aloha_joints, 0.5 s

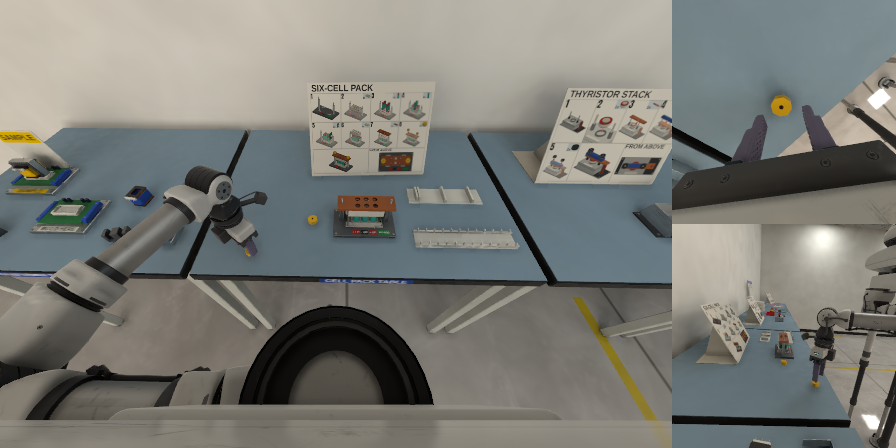R joints -97 91 92 121 91 88 13, 574 245 871, 0 0 -100, -61 -79 0, 48. Torso joints 625. Base. Head 0 53. Camera 244 0 1408, 60 0 -80, 0 -100 0
[-1.693, 1.584, 1.609, 2.118, 1.582, 1.528, 0.231, 0.43, 0.625, 0.000, 0.000, 0.000, 0.000, 0.926]

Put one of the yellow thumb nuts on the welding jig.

[-1.673, 1.557, 1.652, 2.100, 1.627, 1.505, 0.228, 0.43, 0.623, 0.000, 0.000, 0.000, 0.001, 0.924]
